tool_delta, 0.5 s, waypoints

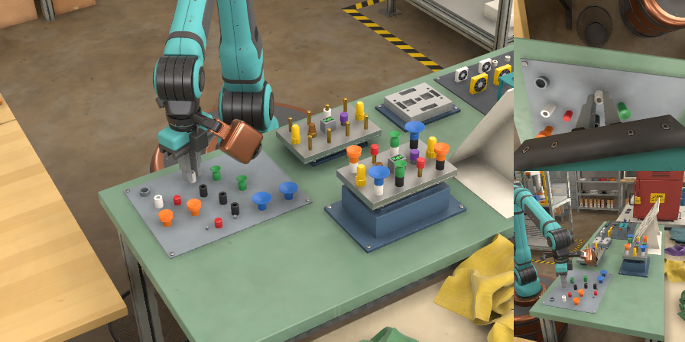R -195 1045 1399, 0 100 0, 66 0 75, 15. Camera 1068, -4 60 80, 100 6 0

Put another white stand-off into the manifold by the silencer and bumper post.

R474532458500500489494
